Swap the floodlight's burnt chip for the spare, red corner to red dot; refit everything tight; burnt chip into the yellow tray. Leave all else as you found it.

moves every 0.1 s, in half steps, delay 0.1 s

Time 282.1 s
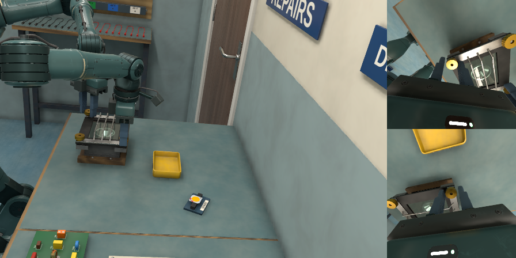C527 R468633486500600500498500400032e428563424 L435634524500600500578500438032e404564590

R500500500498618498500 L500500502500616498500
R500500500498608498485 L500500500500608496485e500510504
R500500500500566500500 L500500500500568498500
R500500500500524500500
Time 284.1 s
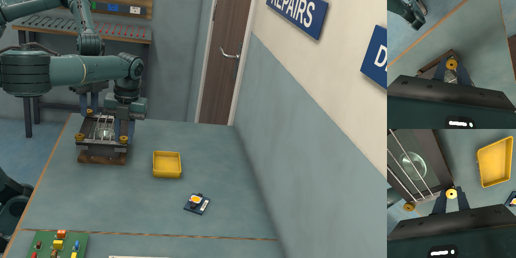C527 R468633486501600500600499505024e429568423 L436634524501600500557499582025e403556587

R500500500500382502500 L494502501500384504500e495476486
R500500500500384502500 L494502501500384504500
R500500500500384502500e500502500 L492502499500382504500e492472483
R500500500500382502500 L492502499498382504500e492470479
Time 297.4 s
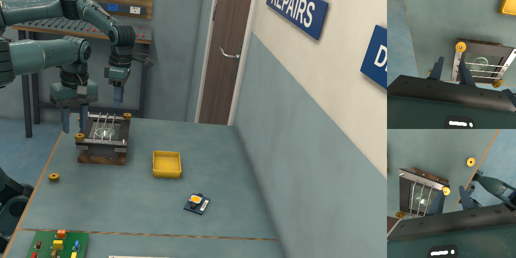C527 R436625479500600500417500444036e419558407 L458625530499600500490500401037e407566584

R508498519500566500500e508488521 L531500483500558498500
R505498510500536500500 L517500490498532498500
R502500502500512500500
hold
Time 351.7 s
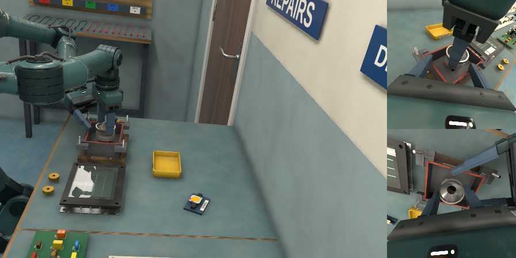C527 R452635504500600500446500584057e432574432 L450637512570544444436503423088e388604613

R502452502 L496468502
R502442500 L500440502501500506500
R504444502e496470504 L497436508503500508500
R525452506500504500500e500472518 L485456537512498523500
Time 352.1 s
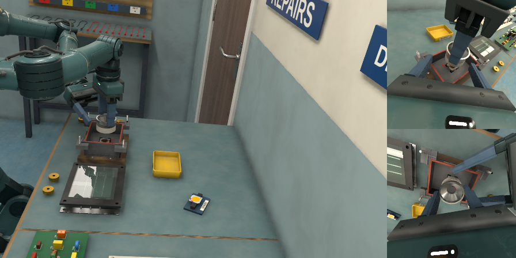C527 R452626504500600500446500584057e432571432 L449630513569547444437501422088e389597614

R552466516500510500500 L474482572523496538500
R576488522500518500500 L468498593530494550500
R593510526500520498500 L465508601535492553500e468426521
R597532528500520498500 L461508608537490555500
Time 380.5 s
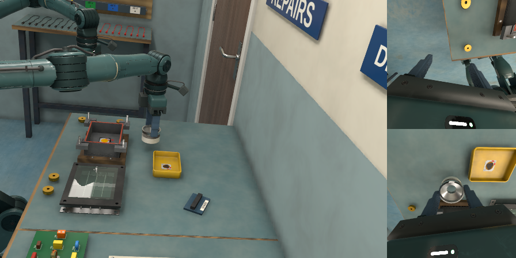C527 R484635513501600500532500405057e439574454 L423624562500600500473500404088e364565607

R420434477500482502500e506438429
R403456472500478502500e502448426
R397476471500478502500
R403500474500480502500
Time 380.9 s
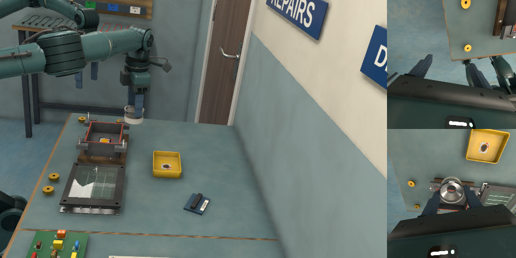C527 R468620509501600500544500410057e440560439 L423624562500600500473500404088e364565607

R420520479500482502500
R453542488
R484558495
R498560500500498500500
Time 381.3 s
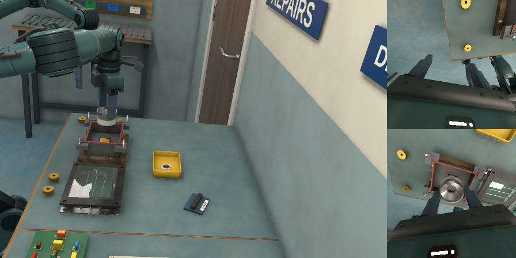C527 R452623504500600500555500416057e440559431 L423624562500600500473500404088e364565607

R498552500
R498530500
hold
hold
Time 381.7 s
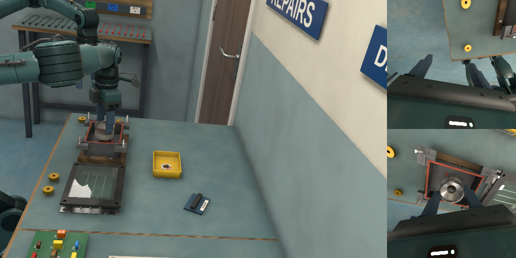C527 R451634504500600500555500417056e442564431 L423624562500600500473500404088e364565607

hold
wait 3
R502476500
R502452502
R506442503
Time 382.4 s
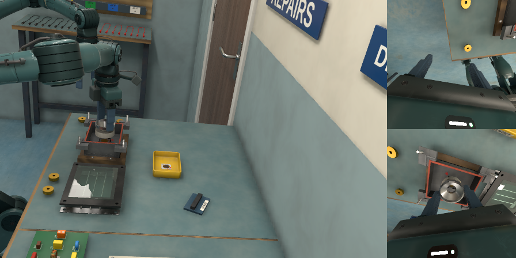C527 R452629504500600500555500417056e441561431 L423624562500600500473500404088e364565607

R516448505
R549468514
R582494525
R601512529
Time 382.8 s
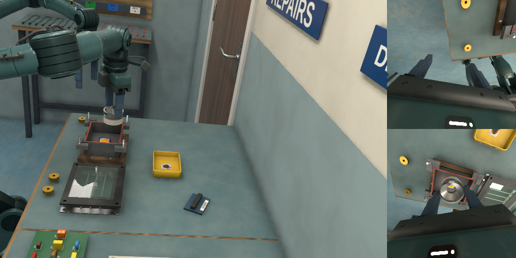C527 R459621507500600500555500417056e440559433 L423624562500600500473500404088e364565607

R603522531
R593544528
R578566523
R551578514
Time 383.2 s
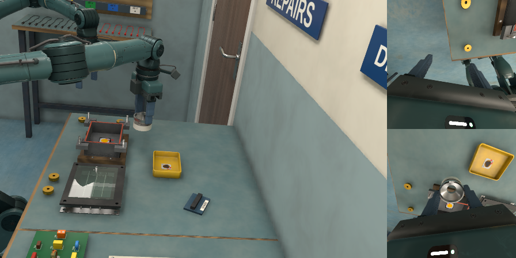C527 R480628513499600500555501417056e440568448 L423624562500600500473500404088e364565607

R527580508500500498500
R512570503
R502556502
R500534500
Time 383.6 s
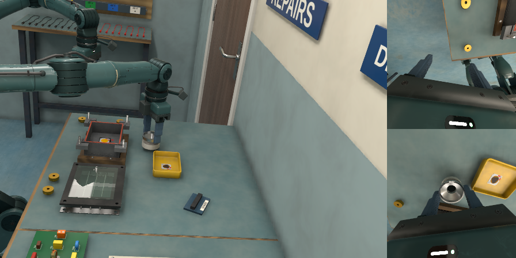C527 R486644514500600500555500417056e438580457 L423624562500600500473500404088e364565607

R500520500
R500524500
R500528500
hold
hold
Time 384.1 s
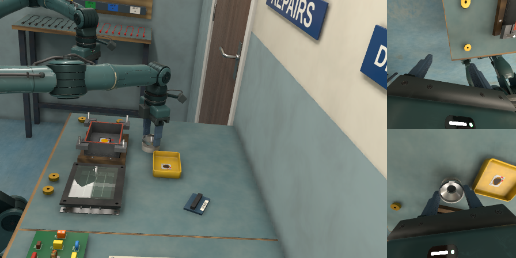C527 R486646514501600500555500417057e438582457 L423624562500600500473500404088e364565607

R500514500
R498498500
R494468499
R486432495
R477408492
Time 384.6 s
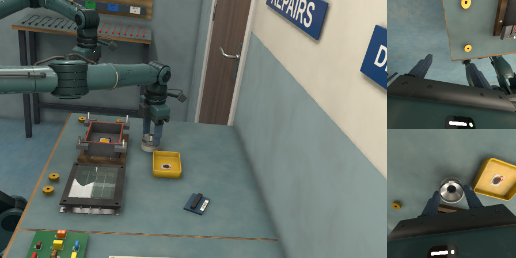C527 R485641514500600500555500417057e439577454 L423625562500600500473500404088e364565607

R469402491e503434468
R444418485e502430450
R420440477e502438434
R405464470e502456430
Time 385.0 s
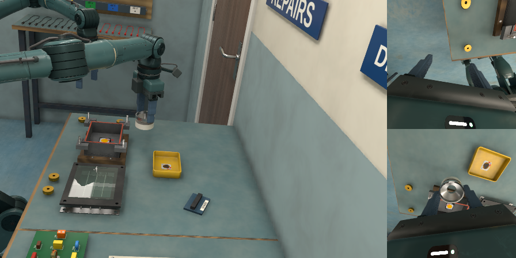C527 R477624512500600500555500417057e440565446 L423624562500600500473500404088e364565607

R399480471
R412504475
R430526480
R461546489
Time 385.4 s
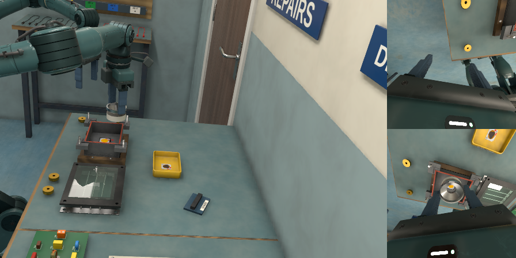C527 R457619506501600500555500417057e440558433 L423624562500600500473500404088e364565607

R486556497
R498556500
R498550500
R500530500
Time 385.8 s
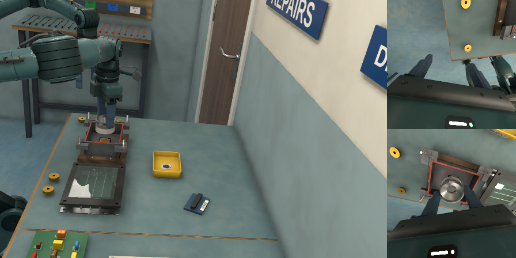C527 R452630505500600500555500417057e441562431 L423624562500600500473500404088e364565607

hold
hold
hold
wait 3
R498510498
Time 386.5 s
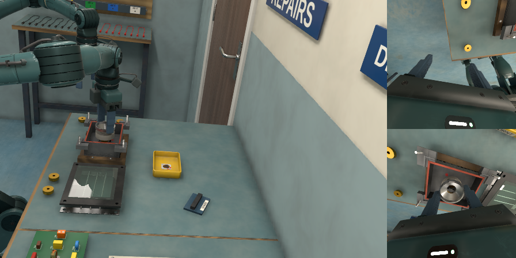C527 R452634505500600500555500417056e442564432 L423624562500600500473500404088e364565607

R498522496
R500524498
R500518500
R500514500
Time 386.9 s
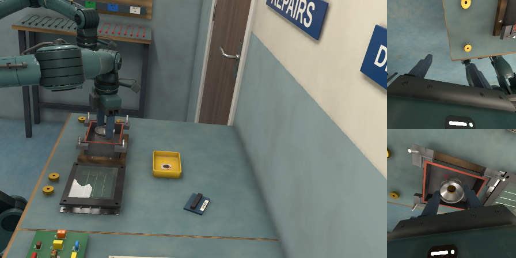C527 R452638504500600500555500417056e442566432 L423624562500600500473500404088e364565607

R498518500
R498524500
R498530500
R498536500
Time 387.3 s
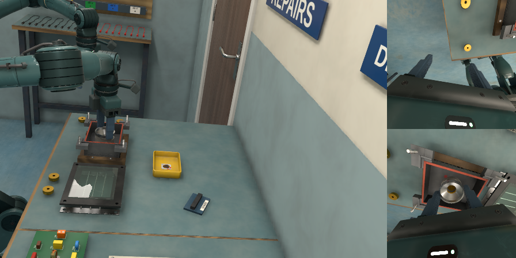C527 R451639504501600500555500417057e442566432 L423624562500600500473500404088e364565607

R498540500
R498540500
hold
hold
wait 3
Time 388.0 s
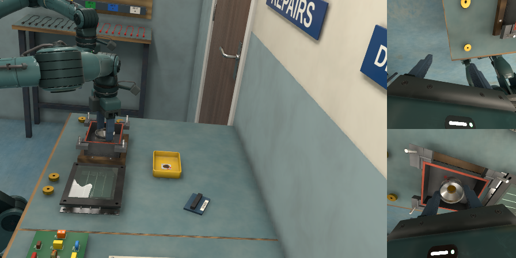C527 R452640504501600500555499417057e442567432 L423624562500600500473500404088e364565607

R500516500
R500502500
R500498500
R500494500
hold
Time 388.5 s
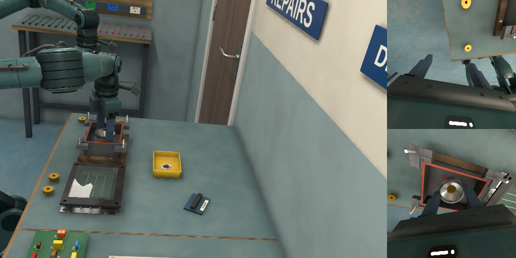C527 R452640504500600500555500417056e442567432 L423624562500600500473500404088e364565607

hold
hold
R498496500
R498492500
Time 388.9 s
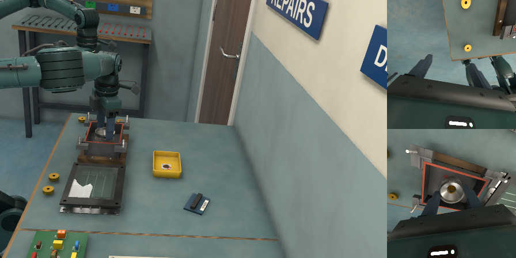C527 R452639504500600500555500417056e442567432 L423624562500600500473500404088e364565607

R500492500
hold
R502504500
R500510500
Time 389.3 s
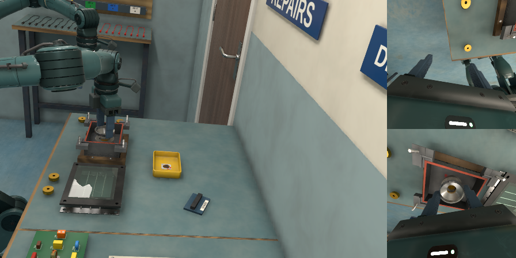C527 R451638504500600500555500417056e442566432 L423624562500600500473500404088e364565607

R500512500
R500510500
hold
R502502500
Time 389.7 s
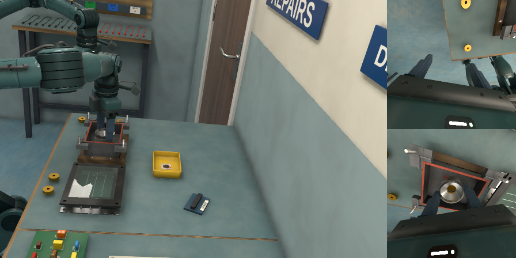C527 R451640504500600500555500417056e442567432 L423624562500600500473500404088e364565607

R500502502
hold
R498502502
R496504500
R498504498
hold
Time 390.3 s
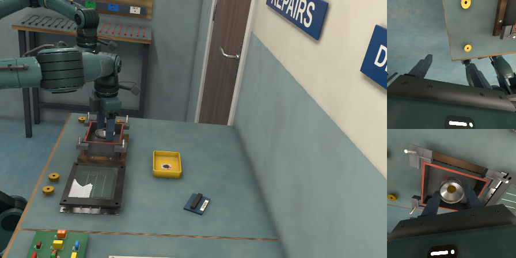C527 R452640504501600500555499417056e442567432 L423624562500600500473500404088e364565607

R500504498
R500506500
R500512500
R498518500
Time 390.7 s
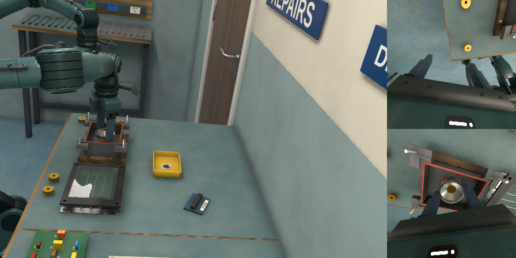C527 R452640504500600500555500417056e442567432 L423624562500600500473500404088e364565607

R498520500
hold
hold
R500510500e500500498
R500502500e498492502
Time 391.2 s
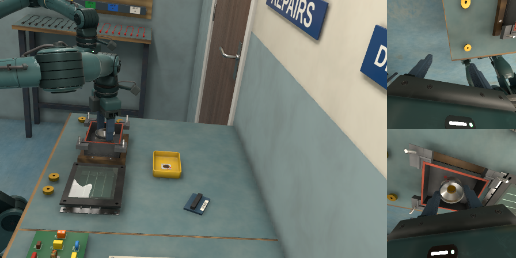C527 R452640504501600500555499417056e442567432 L423624562500600500473500404088e364565607

R500498500e500498498
R500496500e500500498
R500494500
hold
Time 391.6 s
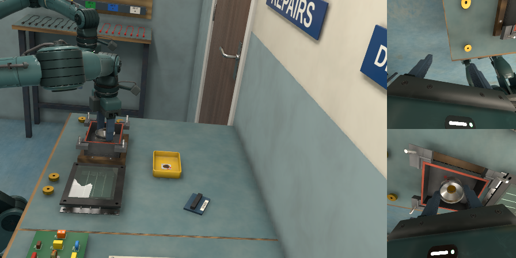C527 R452640504500600500555500417056e442566432 L423624562500600500473500404088e364565607

hold
R500494500500500500515
hold
hold
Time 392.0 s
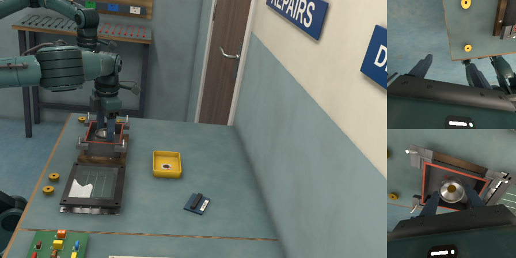C527 R452639504500600501555501417066e442566432 L423624562500600500473500404088e364565607

R500502500
hold
hold
R500478500
R500452500
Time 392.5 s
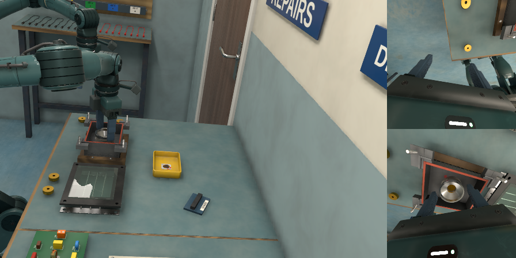C527 R452637504500600500555500417071e442565432 L423624562500600500473500404088e364565607

R500440498
R501444490500494500538
R504462455500474500500
R509484421500454500500
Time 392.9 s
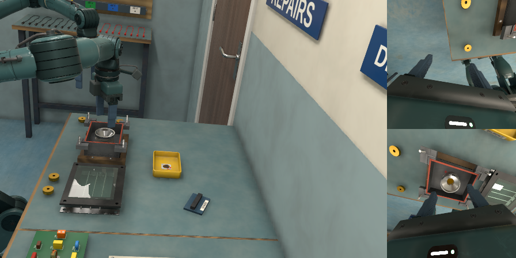C527 R452626502500600500559500419077e441561430 L423624562500600500473500404088e364565607

R511502399500442500500
R510514389500436500500
R510522389500436502500e479520397
R511526391500436502500e471520402
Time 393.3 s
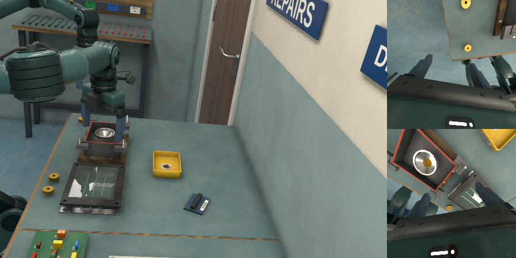C527 R454627479500600501588500453109e439562409 L423624562500600500473500404088e364565607

R509536393500436500500e466526409
R508544401500442500500
R507540421498454500500
R507530443498466500500
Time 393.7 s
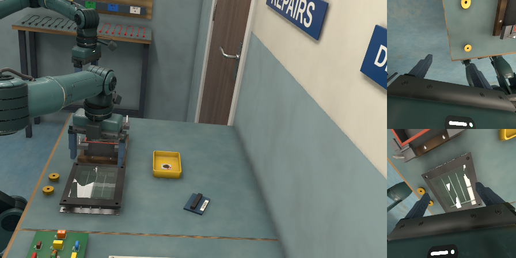C527 R456636455500600500600500500109e430570386 L423624562500600500473500404088e364565607

R503518470500480500500
hold
hold
hold
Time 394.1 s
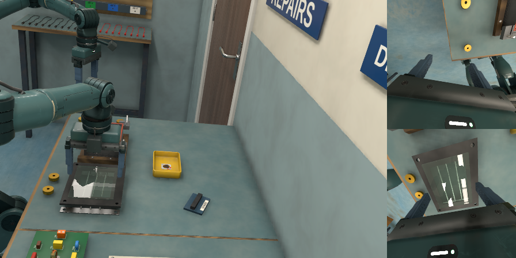C527 R457639451500600501600500509109e428571382 L423624562500600500473500404088e364565607

hold
hold
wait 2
R498514500
R496528500
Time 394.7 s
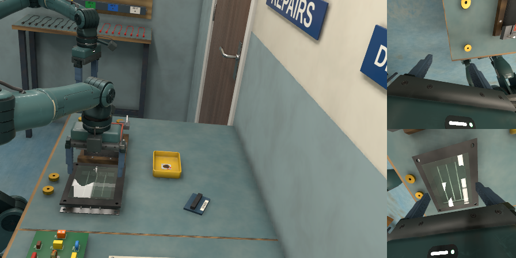C527 R456640451500600500600500508109e428572383 L423624562500600500473500404088e364565607

R496532500
R498526500
R500516500
R502508500
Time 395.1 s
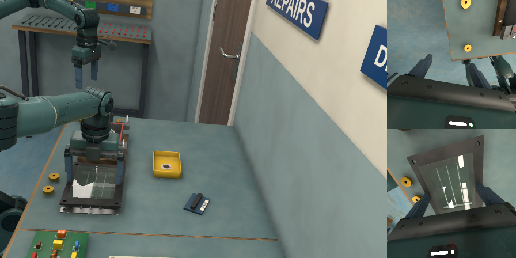C527 R456645451500600500600500508109e429573383 L423624562500600500473500404088e364565607

hold
hold
R500500500500500500495
hold
R500500500500500500495
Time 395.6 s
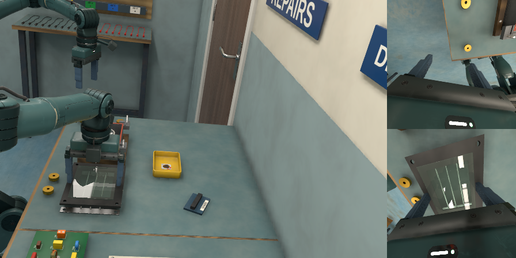C527 R456646451500600500600500508107e429574383 L423624562500600500473500404088e364565607

hold
hold
R500500500500500500495
R500500500500500502504
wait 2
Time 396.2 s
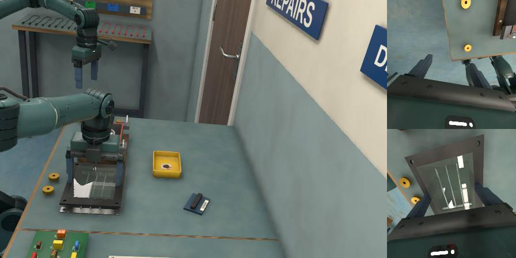C527 R456646451500600500600500508105e429574383 L423624562500600500473500404088e364565607

R500474502
R499448508
R496430528e508468519
R495426555e520460540
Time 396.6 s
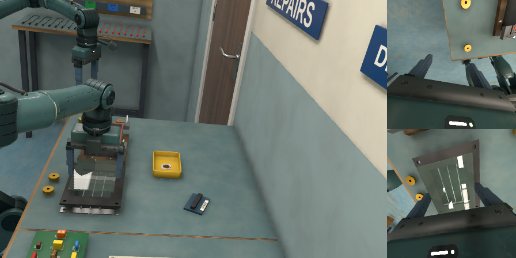C527 R456638453500600501600500508105e429572383 L423624562500600500473500404088e364565607

R495442581e532464566
R492464599e537472585
R489478609500500498500
R490484611500500498500
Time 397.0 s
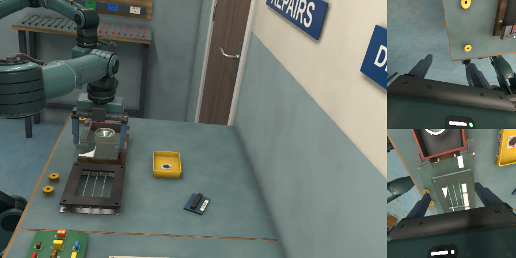C527 R454627475500600500600500508105e437563402 L423624562500600500473500404088e364565607

R490488611
R489490609
R488502599
R491518581
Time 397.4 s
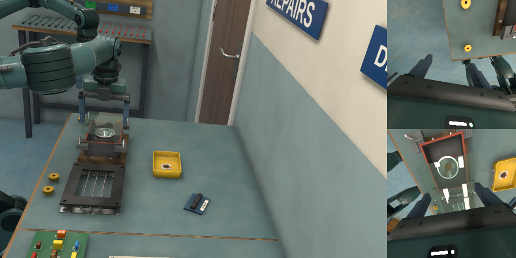C527 R452625496500600500600500508105e441562420 L423624562500600500473500404088e364565607

R496536545
R499542512e503516516
R500528500e502510502
Re500500500
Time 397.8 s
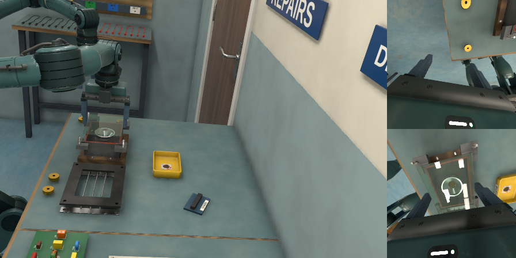C527 R451632504500600500600500508105e442566431 L423624562500600500473500404088e364565607

R500500500
hold
R502500498
hold
hold
